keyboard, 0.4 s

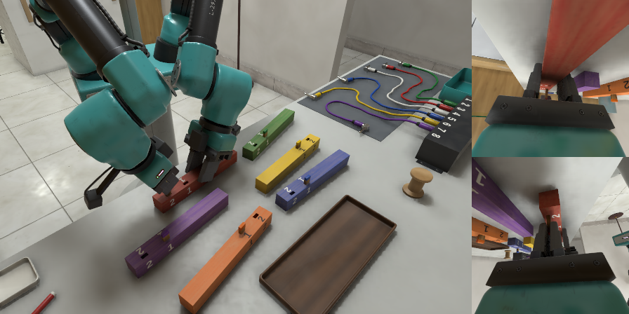R -130 425 430, 29 90 32, -74 0 67, 5. L -74 461 500, -32 88 -36, 74 0 -67, 30. Camera 489, 1 64 77, 100 -1 0

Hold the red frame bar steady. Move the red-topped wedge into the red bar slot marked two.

R> f10 z15 L> x29
